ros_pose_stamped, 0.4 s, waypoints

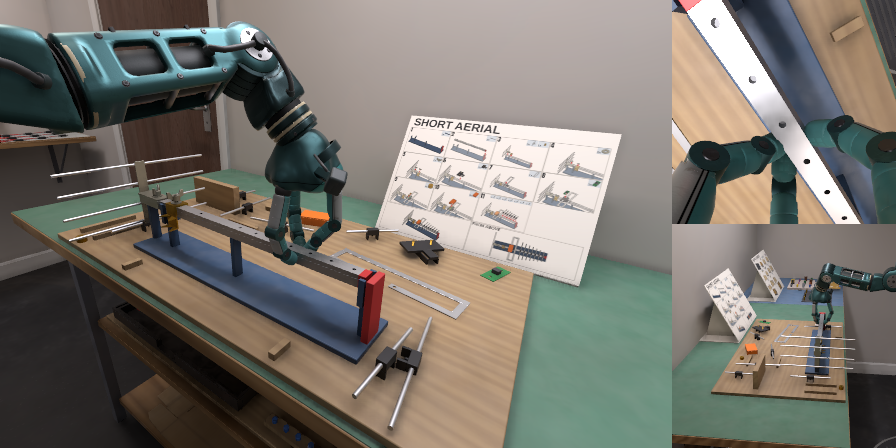R 533 -101 107, 0 0 -100, -51 86 0, 9, tips 0 -6 151, 22 13 151, -5 3 152. Base. Camera 210 -362 315, 78 50 -38, 56 -83 5
pose: {position: {x: 0.5333, y: -0.1009, z: 0.1068}, orientation: {x: -0.264, y: 0.965, z: -0.001, w: 0.002}}
gripper: {position: 0.0085}
thumb: {thumb_x: 0.0000, thumb_y: -0.0060, thumb_z: 0.1509}
index: {index_x: 0.0222, index_y: 0.0128, index_z: 0.1513}
middle: {middle_x: -0.0052, middle_y: 0.0030, middle_z: 0.1518}
base: {forward: 0.0000, left: 0.0000, turn_left: 0.000}

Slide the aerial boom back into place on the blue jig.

pose: {position: {x: 0.5345, y: -0.1041, z: 0.1061}, orientation: {x: -0.265, y: 0.964, z: -0.003, w: 0.002}}
gripper: {position: 0.0482}
thumb: {thumb_x: 0.0000, thumb_y: -0.0322, thumb_z: 0.1526}
index: {index_x: 0.0278, index_y: 0.0162, index_z: 0.1525}
middle: {middle_x: -0.0301, middle_y: 0.0172, middle_z: 0.1523}
base: {forward: 0.0000, left: 0.0000, turn_left: -0.001}
